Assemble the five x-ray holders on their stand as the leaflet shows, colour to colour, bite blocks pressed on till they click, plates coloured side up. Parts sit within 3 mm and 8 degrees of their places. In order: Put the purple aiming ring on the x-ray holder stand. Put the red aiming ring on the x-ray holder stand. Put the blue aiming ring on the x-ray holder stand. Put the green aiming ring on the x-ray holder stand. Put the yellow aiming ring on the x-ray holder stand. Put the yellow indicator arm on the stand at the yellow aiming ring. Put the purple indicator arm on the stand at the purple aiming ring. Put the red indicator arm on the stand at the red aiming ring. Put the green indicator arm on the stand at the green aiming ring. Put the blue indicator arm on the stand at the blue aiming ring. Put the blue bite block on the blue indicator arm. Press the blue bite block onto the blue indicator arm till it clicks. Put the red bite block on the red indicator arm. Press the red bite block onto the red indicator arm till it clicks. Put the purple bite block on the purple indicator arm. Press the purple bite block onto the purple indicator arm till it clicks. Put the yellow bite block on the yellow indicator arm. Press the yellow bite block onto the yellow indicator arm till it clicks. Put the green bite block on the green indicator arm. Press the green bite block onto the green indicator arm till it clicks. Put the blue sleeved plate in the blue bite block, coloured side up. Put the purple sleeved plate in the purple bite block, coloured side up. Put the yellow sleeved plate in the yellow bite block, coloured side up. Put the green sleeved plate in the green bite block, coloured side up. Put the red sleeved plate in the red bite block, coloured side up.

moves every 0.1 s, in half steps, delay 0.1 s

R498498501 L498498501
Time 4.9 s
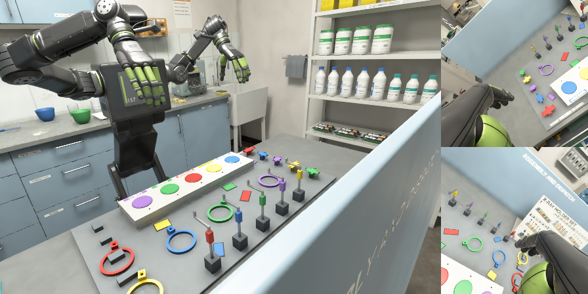C523 R453527399500600500563500423096t515488623i521606624m504606625r487607622l472604602e364502416 L508529495500600500436500577096t515512623i521394624m504394625r487393622l472396602e494475591

Rm500498500
Ri498500500m500481499r500489501l500498501
Ri496500500m500456485r500458494l502476507
Ri495500500m502446462r502437467l506446496
Rm502461457r503451448l507440468
Ri498500500m502484471r502479458l505464455
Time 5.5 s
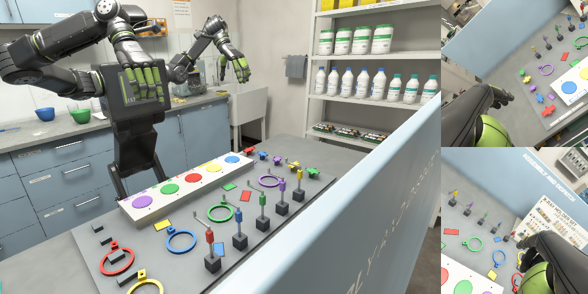C523 R453527399500600500563500423073t515488623i516604624m505547590r489542589l477548596e364502416 L508529495500600500436500577096t515512623i521394624m504394625r487393622l472396602e494476591

Rl501490466
Rm500499494
Rm500500495r500500498l500502495
Rr500500498l500501497 B503501500
Rr500500498l501500498 B512505501
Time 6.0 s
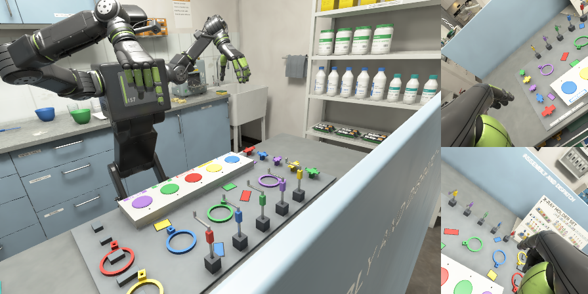C523 R453527399500600500563500423072t515488623i515606624m506544575r490539569l478539561e365502416 L508529495500600500436500577096t515512623i521394624m504394625r487393622l472396602e495476591

Rr500500498 B524510503
B534515505
B542519506
Rr500501499 B549521506
B551521506
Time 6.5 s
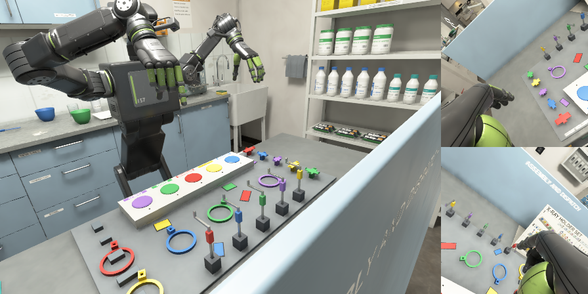C523 R475527390500600500565500424072t515488623i515606624m506544574r490539567l479539560e385502406 L528529487500600500435500576096t515512623i521394624m504394625r487393622l472396602e512475583

B549521506
B545520506
R489494506 L489494506 B539517505
B530513503
B518508502
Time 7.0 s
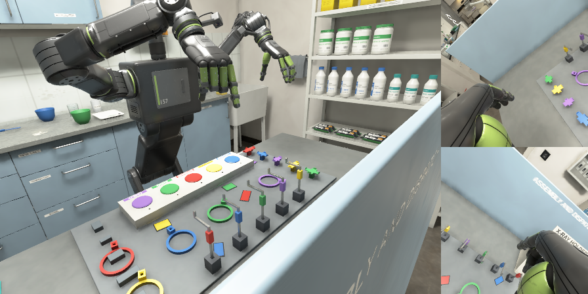C523 R500527381499600500566501425072t515488623i515606624m506544574r490540567l479539560e409502395 L551530479500600500433500574096t515512623i521394624m504394625r487393622l472396602e533476575

hold
hold
hold
hold
hold
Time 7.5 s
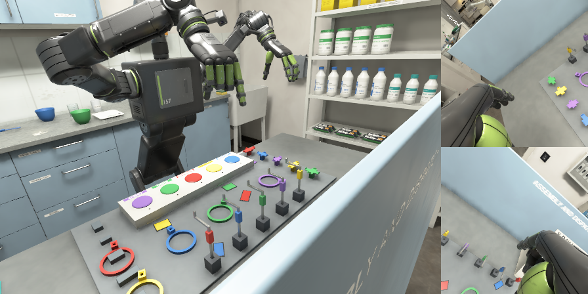C523 R500526381500600500566500425072t515488623i515606624m506544574r490540567l479539560e411502394 L551528479500600500433501574096t515512623i521394624m504394625r487393622l472396602e534476574

hold
hold
hold
hold
hold
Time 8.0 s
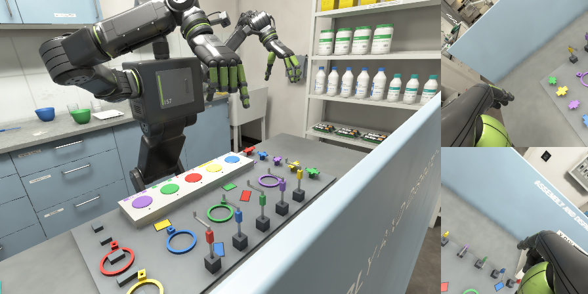C523 R501527380500600500566500425072t515488623i515606624m506544574r490540567l479539560e411502394 L552529478500600500433500574096t515512623i521394624m504394625r487393622l472396602e535475574

hold
R501500502502500499500
R506504508504498499500
R508504517508498497500
R512506526514498495500e503500500
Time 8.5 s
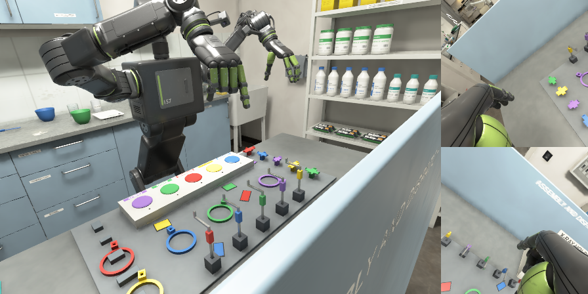C523 R502528382501600503567502426072t515488623i515606624m506544574r490540567l479539560e412502394 L552529478500600500433500574096t515512623i521394624m504394625r487393622l472396602e535475574

R516508533517496492500e503500500
R520510543521496491500e506500501
R525512549527496489500e508502501
R528510556534496489500e508502501
R530508565539496488500e508502501
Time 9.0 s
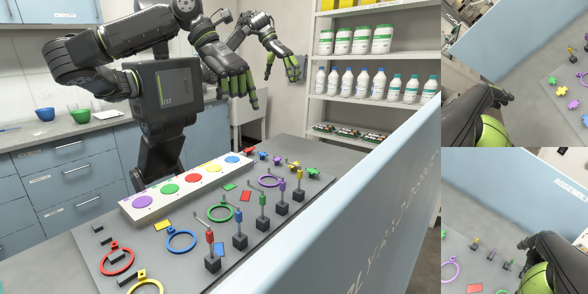C523 R509531395508596526570513430072t515488623i515606624m506544574r490540567l479539560e413502394 L552529478500600500433500574096t515512623i521394624m504394625r487393622l472396602e535476574

R532504574542498485500e510504500
R533500578547500486500e513504500
R532492581553502487500e516506501
R534484583557504489500e514504502
R534478583563508489500e514504502
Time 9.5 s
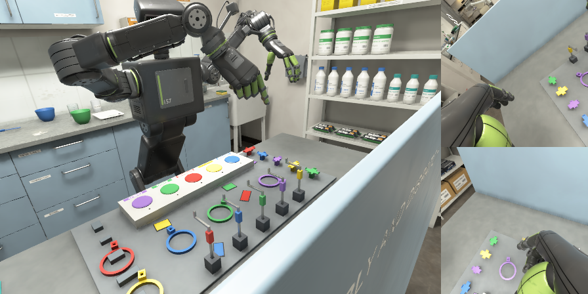C523 R519529417519573565572535440072t515488623i515606624m506544574r490540567l479539560e417503394 L552529478500600500433500574096t515512623i521394624m504394625r487393622l472396602e535475574

R534470577568512490500e514504502
R535462571572514492500e516508501
R536454563575518495500e518510501
R539448551577522498500e517508502
R541446537582524502500e517508502
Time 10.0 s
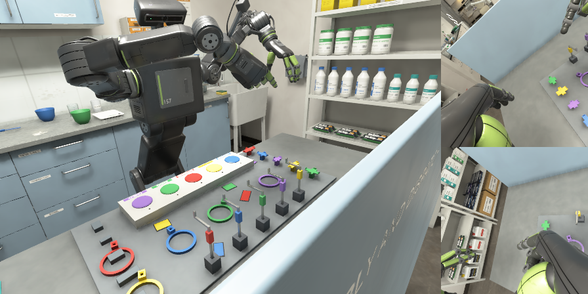C523 R530517437535517592567564463072t515488623i515606624m506544574r490540567l479539560e421504395 L552529478500600500433500574096t515512623i521394624m504394625r487393622l472396602e535476574

R543446520583528506500e517508502
R547452502584530511500e518508504
R548460483588534515500e518508504
R548472468589536520500e515506503
R548486458588538523500e520512503
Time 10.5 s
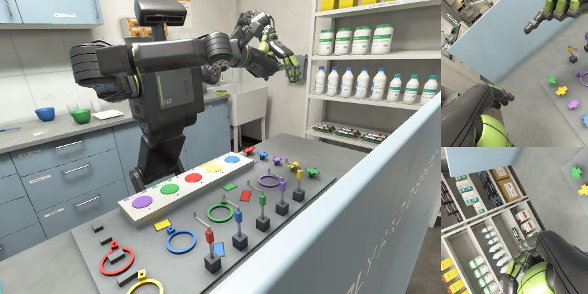C523 R545503435562456565553585507072t515488623i515606624m506544574r490540567l479539560e426505396 L552529478500600500433500574096t515512623i521394624m504394625r487393622l472396602e534476574

R547506446588540525500e520514503
R543526439586542530500e518510504
R537546433584544534500e516506505
R528562435583544535500
R519580440581542539500
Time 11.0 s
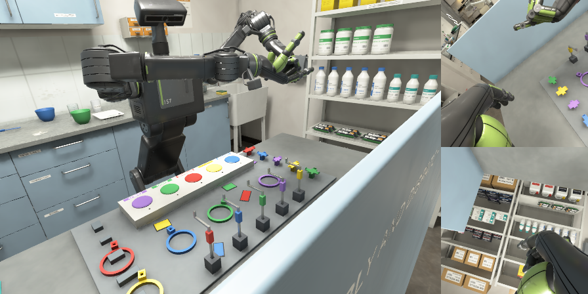C523 R558512415589454494542573554072t515488623i515606624m506544574r490540567l479539560e430508397 L552529478500600500433500574096t515512623i521394624m504394625r487393622l472396602e534476574

R508594445577544541500e518504507
R496606455574544544500e519508505
R485616471573542545500e519510505
R474612480567542544500e518506507
R469578483557540537500e511504504
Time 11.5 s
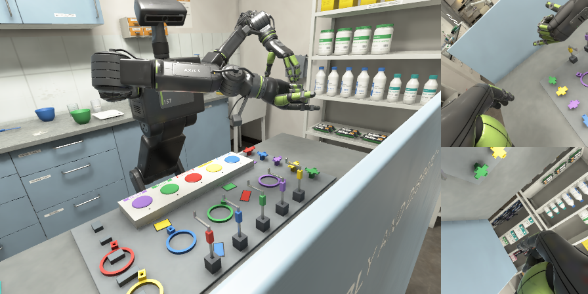C523 R557544403582513445545544578072t515488623i515606624m506544574r490540567l479539560e434510398 L552529478500600500433500574096t515512623i521394624m504394625r487393622l472396602e534475574

R469532489548532529500e502508499
R468506494542524525500e498508497
R465504504540518525500e495508496
R465500514538512523500e495508496
R464498523537506522500e496512495
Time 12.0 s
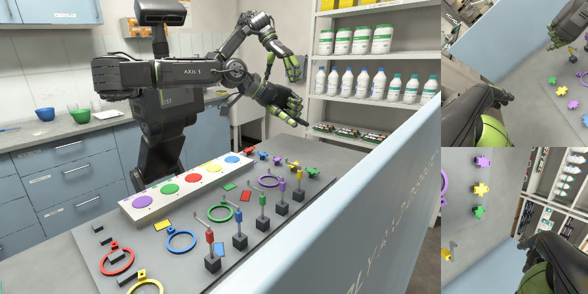C523 R548551402561555443554524581072t515488623i515606624m506544574r490540567l479539560e433512398 L552529478500600500433500574096t515512623i521394624m504394625r487393622l472396602e534475574

R465496527534502521500
R466494531532498518500
R469490532531496517500
R470486530527494515500
R472486529523494513500
